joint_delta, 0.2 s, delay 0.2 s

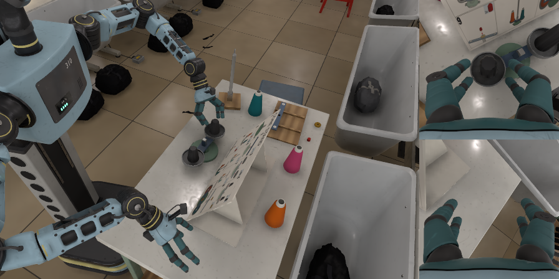R joints 42 64 -62 115 30 -62 120, 542 -286 131, 64 -7 -77, 34 -87 36, 106, tips 18 -61 131, 19 61 131, -19 61 131, -19 -61 131. L joints 77 73 -104 102 99 -28 63, 516 265 107, 43 -46 -77, -72 -70 1, 61, tips 19 39 131, 19 -39 131, -19 -39 131, -19 39 131. Torso joints 677. Base. Camera 637 -592 942, -10 66 -74, 98 18 3

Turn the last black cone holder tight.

Ri500500500m500500500 L588403492463404270682501t500501500i500500500m500499500r500501500 B500500500
